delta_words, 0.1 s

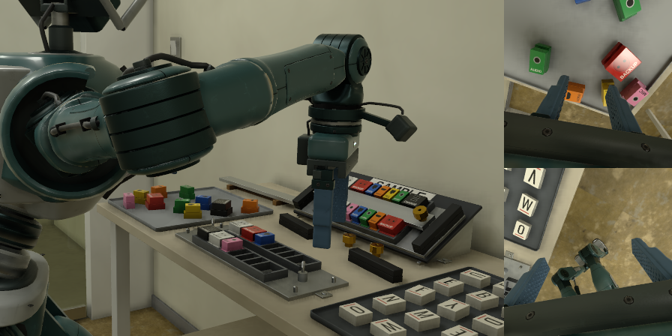R 108 223 767, 0 100 0, -29 0 -96, 110. L -226 341 1647, -1 100 -1, -69 -2 -72, 50. Base. Camera 435, 1 19 98, 100 -3 0

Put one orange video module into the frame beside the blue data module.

R right 0 L left 19 down 11 away 42 ccw 2 B500500500
